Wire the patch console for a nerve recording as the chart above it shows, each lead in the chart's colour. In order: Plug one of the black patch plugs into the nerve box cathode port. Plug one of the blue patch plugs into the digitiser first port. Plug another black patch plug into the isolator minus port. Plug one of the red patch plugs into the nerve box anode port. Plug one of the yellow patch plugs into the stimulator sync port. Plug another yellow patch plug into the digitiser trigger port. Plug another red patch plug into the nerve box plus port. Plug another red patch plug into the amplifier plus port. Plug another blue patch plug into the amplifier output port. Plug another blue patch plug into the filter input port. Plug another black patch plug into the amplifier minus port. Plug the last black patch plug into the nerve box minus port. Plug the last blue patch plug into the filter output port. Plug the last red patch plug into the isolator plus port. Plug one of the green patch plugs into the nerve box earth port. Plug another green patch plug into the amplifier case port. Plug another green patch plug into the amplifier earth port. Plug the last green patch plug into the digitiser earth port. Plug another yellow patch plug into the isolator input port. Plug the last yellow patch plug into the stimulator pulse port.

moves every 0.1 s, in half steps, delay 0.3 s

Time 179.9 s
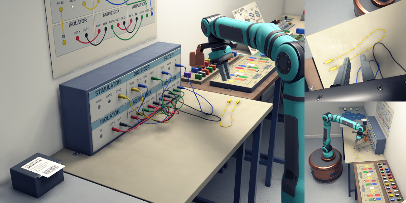C523 R582655673528594482446500416022

R506570562506358483500
R505570560509362484500
R502568558513368486500
R501558547511388490500
R499542535511414494500
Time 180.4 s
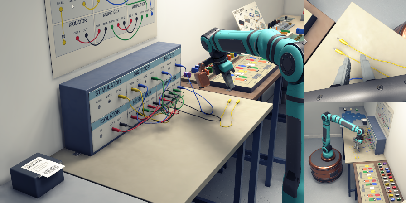C523 R587668686538591516539500408022

R499526522508446497500
R499512511505472498500
R499502502
hold
hold
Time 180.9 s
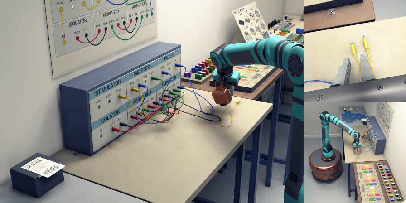C523 R588679695523587543589500454022

hold
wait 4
R504510506
R509526515500502500500
R513546524
R516556527500504500500
